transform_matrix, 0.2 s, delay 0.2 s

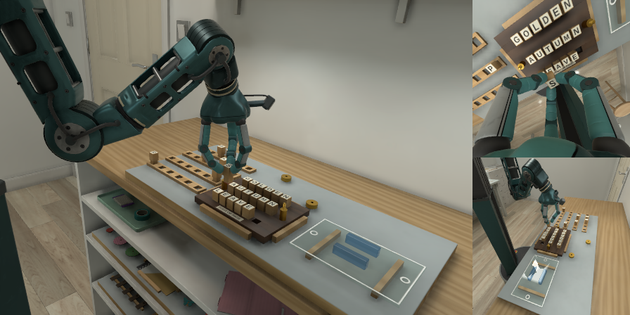R 234 -346 127, -7 -12 -99, -99 10 6, 18, tips 0 -17 152, 15 9 152, -15 9 153. Base. Camera -396 -437 402, 92 11 -37, 14 -99 6
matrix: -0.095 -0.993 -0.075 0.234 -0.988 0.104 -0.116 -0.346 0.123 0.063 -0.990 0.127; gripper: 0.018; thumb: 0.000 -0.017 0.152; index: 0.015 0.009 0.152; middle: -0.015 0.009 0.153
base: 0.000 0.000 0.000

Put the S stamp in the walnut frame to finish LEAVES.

matrix: -0.095 -0.993 -0.075 0.182 -0.989 0.102 -0.110 -0.411 0.117 0.064 -0.991 0.109; gripper: 0.003; thumb: 0.000 -0.010 0.149; index: 0.008 0.004 0.149; middle: -0.006 0.003 0.148
